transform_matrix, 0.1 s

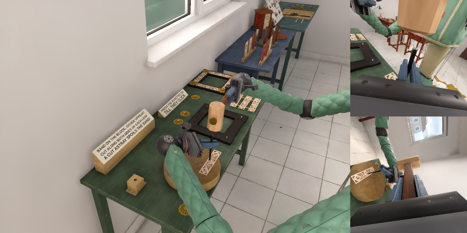R 697 -8 1059, -4 100 5, 0 -5 100, 30. L 679 165 934, -71 -69 -16, -70 72 0, 8. Base. Camera 375 1006 1688, 42 -71 -57, -86 -50 -1
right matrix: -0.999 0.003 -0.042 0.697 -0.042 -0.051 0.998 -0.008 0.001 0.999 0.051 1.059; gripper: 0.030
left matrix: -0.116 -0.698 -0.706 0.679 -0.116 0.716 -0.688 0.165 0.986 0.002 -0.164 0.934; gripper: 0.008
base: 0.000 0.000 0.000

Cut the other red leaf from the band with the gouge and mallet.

right matrix: -0.999 0.004 -0.042 0.697 -0.042 -0.066 0.997 -0.008 0.001 0.998 0.066 1.060; gripper: 0.020
left matrix: -0.116 -0.698 -0.706 0.680 -0.117 0.716 -0.688 0.166 0.986 0.002 -0.164 0.930; gripper: 0.000
